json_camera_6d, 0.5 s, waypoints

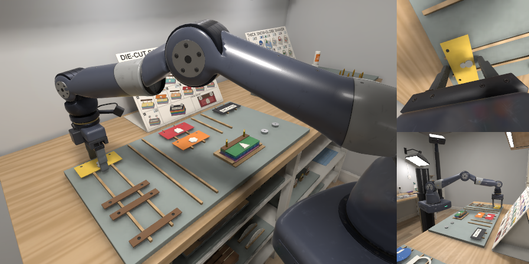R -287 81 664, 2 87 50, 68 35 -64, 70. Base. Camera 428, -2 -87 -50
{"arm": {"position": [-0.287, 0.081, 0.664], "rotation": [0.731, -0.354, 0.583, 0.682, 0.350, -0.642], "gripper": 0.070}, "base": [0.000, 0.000, 0.000]}

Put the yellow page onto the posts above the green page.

{"arm": {"position": [-0.286, 0.075, 0.661], "rotation": [0.731, -0.354, 0.583, 0.682, 0.351, -0.642], "gripper": 0.053}, "base": [0.000, 0.000, 0.000]}
